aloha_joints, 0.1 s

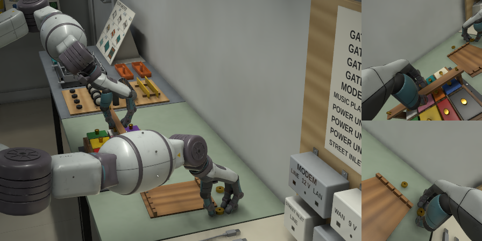R joints 122 60 -101 86 77 -45 24, 869 -407 870, 0 0 -100, 99 16 0, 27, tips 21 34 153, 34 81 154, 9 81 154. L joints 138 34 -102 120 64 -79 89, 677 -7 1006, -1 1 -100, -100 3 1, 19, tips 22 -36 153, 34 -76 155, 9 -75 155. Torso joints 377. Base. Camera 364 -1605 1708, 29 87 -40, 95 -32 -2
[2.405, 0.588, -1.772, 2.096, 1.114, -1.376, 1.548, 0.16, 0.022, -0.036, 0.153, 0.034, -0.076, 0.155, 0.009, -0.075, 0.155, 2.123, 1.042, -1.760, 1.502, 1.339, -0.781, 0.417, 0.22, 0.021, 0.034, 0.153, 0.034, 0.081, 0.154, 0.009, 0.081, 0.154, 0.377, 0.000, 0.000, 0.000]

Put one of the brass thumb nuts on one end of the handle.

[2.404, 0.587, -1.773, 2.095, 1.113, -1.376, 1.549, 0.17, 0.022, -0.036, 0.153, 0.034, -0.076, 0.154, 0.009, -0.076, 0.154, 2.121, 1.041, -1.760, 1.500, 1.337, -0.778, 0.417, 0.16, 0.021, 0.039, 0.153, 0.034, 0.078, 0.154, 0.009, 0.076, 0.154, 0.377, 0.000, 0.000, 0.000]
